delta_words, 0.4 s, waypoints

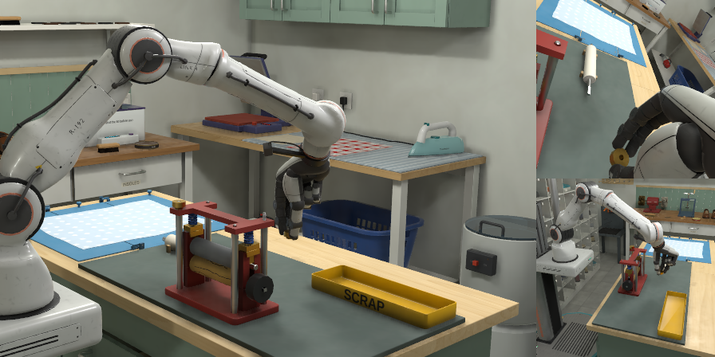R 58 500 1788, -2 100 -1, -25 0 97, 20, tips 21 45 176, 34 86 178, 9 87 178, -14 61 79, -31 59 72. Base. Camera 660, 0 21 98, 100 -1 0

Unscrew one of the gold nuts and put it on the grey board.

R right 29 down 67 away 63 tipaway 1 cw 21 tipright 1 close 15t502514496i499494498m500492497r500500500l501500501
